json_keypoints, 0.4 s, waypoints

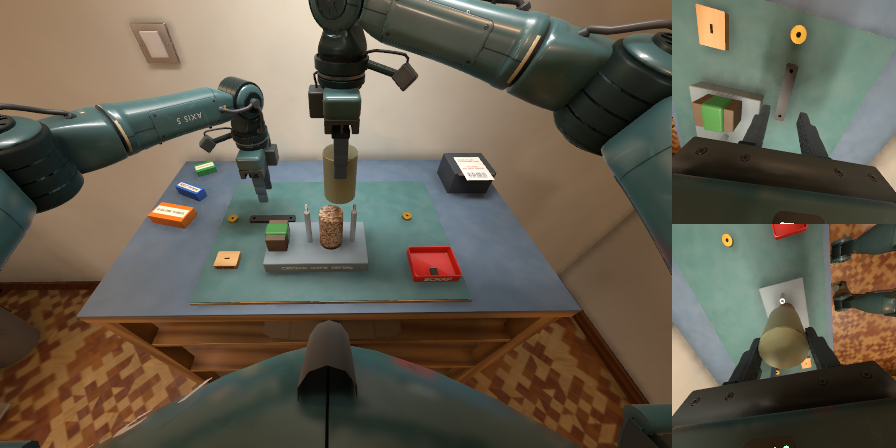R 487 -17 258, 0 0 -100, -100 1 0, 59. L 588 156 113, -1 0 -100, 100 -1 -1, 38. Base. Head -1 46. Camera 109 -2 495, 69 -2 -72, -2 -100 0
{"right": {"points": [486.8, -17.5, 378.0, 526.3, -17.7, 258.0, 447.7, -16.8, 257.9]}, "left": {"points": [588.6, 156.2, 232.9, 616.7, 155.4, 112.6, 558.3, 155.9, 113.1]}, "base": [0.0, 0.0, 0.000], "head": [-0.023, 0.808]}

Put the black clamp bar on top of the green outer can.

{"right": {"points": [483.7, 0.8, 338.9, 520.4, 1.1, 219.0, 447.7, 1.9, 218.8]}, "left": {"points": [587.6, 154.8, 162.8, 616.8, 154.0, 42.8, 558.4, 154.6, 42.8]}}
